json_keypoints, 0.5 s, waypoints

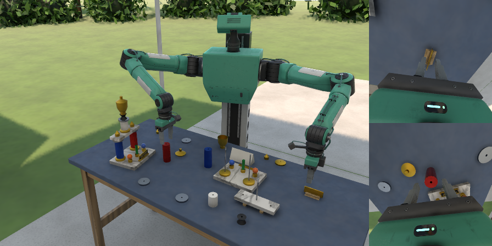R 570 -230 127, 1 0 -100, 97 -26 1, 60. L 658 461 82, 0 0 -100, -97 22 0, 24. Base. Camera 1886 343 869, -86 -31 -42, -33 95 -3
{"right": {"points": [569.5, -230.2, 247.3, 531.5, -219.9, 127.1, 609.0, -240.8, 127.6]}, "left": {"points": [658.4, 461.4, 201.9, 636.5, 466.4, 81.9, 679.4, 456.6, 81.8]}, "base": [0.0, 0.0, 0.000]}

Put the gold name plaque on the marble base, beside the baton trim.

{"right": {"points": [569.3, -231.4, 247.8, 531.6, -220.4, 127.6, 609.0, -241.3, 128.1]}, "left": {"points": [661.9, 483.2, 182.0, 641.3, 491.5, 62.0, 682.7, 476.5, 62.0]}, "base": [0.0, -0.1, 0.000]}
